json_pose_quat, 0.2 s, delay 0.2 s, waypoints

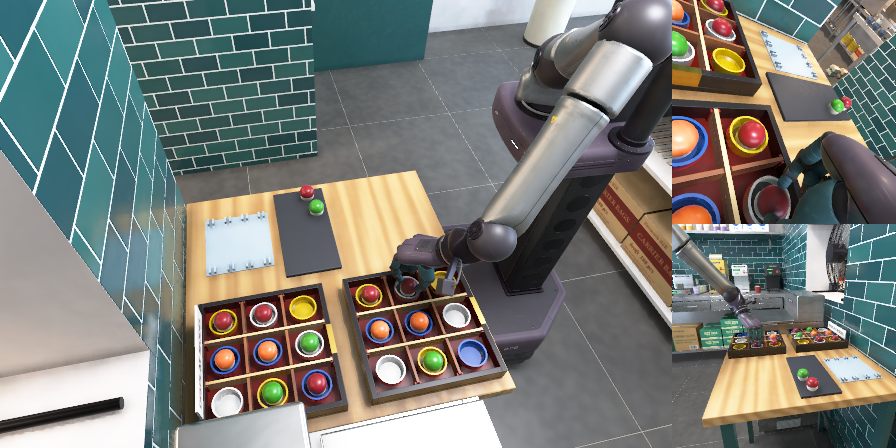R 446 340 51, 0 0 -100, 76 -65 0, 15, tips 15 25 124, 16 66 125, 6 44 71, -10 40 63, -21 39 57. Base. Camera 659 815 831, -8 -64 -77, -99 13 0
{"arm": {"position": [0.446, 0.340, 0.051], "rotation": [0.001, -0.909, -0.416, 0.001], "gripper": 0.015, "thumb": [0.015, 0.025, 0.124], "index": [0.016, 0.066, 0.125], "middle": [0.006, 0.044, 0.071], "ring": [-0.010, 0.040, 0.063], "little": [-0.021, 0.039, 0.057]}, "base": [0.000, 0.000, 0.000]}

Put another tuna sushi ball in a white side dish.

{"arm": {"position": [0.448, 0.342, 0.052], "gripper": 0.014, "middle": [0.006, 0.044, 0.070]}, "base": [0.000, 0.000, -0.001]}
